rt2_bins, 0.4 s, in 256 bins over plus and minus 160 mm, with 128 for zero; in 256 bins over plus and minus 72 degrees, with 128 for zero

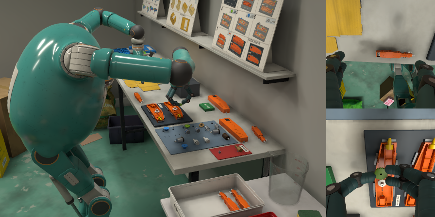R 479 -53 57, -1 0 -100, -100 -4 1, 15, tips 0 -17 129, 12 15 131, -12 15 131. L 368 273 106, -1 0 -100, 0 -100 0, 126, tips 0 75 145, 12 -74 147, -12 -74 147. Base. Camera -22 -1415 661, 27 88 -39, 95 -30 -2

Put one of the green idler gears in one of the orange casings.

0 125 179 116 127 128 124 255 128 128 128 128 128 128 128 128 128 128 128 128 128 128 128 0 128 128 128 128 128 128 128 128 128 128 128 128
